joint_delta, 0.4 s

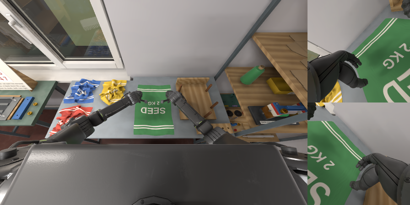R joints 17 17 -39 81 1 -53 38, 522 -111 59, 0 0 -100, 100 7 0, 41, tips 13 13 104, 20 66 105, 6 66 106, -8 34 55, -18 33 50. L joints 29 25 -62 81 6 -53 58, 522 108 59, 1 0 -100, -100 6 -1, 41, tips 13 -13 104, 20 -66 105, 5 -66 105, -8 -34 56, -18 -33 50. Torso joints 851. Base. Head 0 62. Camera 118 0 762, 47 0 -88, 0 -100 0

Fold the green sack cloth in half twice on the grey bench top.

R432524521592458453548499t500500500i500500500m500501499r500500500l500500500 L445538517590459444553501t500500500i500500500m500499500r500500500l501500499 B500500500
